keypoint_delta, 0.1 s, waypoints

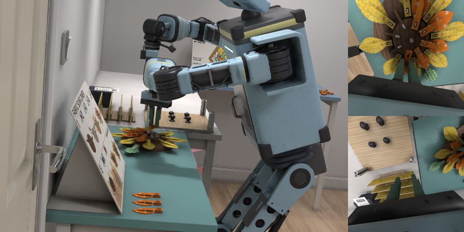R -62 385 2326, 0 100 0, 7 0 -100, 28. L -19 519 2087, 0 100 1, -95 0 31, 12. Base. Camera 587, 2 22 97, 99 -11 0

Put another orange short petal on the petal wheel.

R500500500 L500506500505500498495500502
